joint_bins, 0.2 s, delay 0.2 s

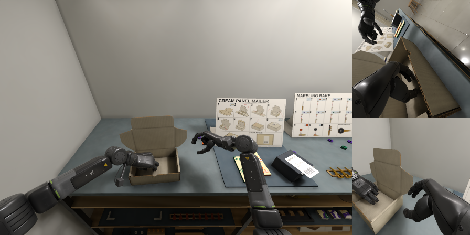R joints 26 9 -1 91 -122 72 172, 538 -100 153, 2 65 -76, 89 33 30, 40, tips 15 20 124, 24 74 125, 6 74 125, -10 41 65, -22 39 59. L joints 46 41 -63 86 -99 44 117, 508 142 20, 35 -2 -94, -9 99 -5, 25, tips 15 -27 124, 24 -67 125, 6 -66 125, -10 -40 66, -22 -39 60. Torso joints 381. Base. Head 0 35. Camera 77 1 650, 82 0 -57, 0 -100 0

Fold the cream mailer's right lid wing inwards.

147 108 158 100 107 130 128 105 128 128 128 128 128 128 128 128 128 128 128 128 128 128 128 128 128 128 128 128 128 128 88 128 128 128 128 128 128 128 128 128 128 128 128 128 128 128 127 128 128 128 128 128
